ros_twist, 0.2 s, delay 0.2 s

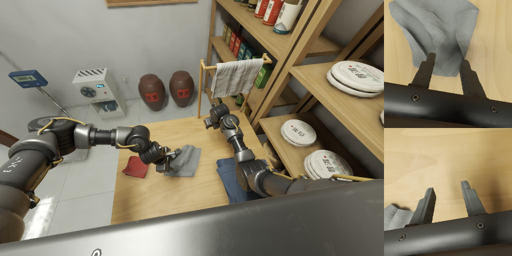R 621 -206 911, 31 2 -95, 17 -98 3, 42. L 409 54 918, 11 -27 -96, -98 14 -15, 40. Base. Head -9 54. Camera 122 -11 1622, 58 -9 -81, -15 -99 0

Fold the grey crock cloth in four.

right_twist: {linear: {x: -0.061, y: 0.048, z: -0.007}, angular: {x: -0.07, y: 0.08, z: 0.44}}
right_gripper: {position: 0.040}
left_twist: {linear: {x: 0.000, y: 0.000, z: 0.000}, angular: {x: 0.00, y: 0.00, z: 0.00}}
left_gripper: {position: 0.040}
cmd_vel: {linear: {x: 0.000, y: 0.000}, angular: {z: 0.00}}
head: {pan: 0.00, tilt: 0.00}
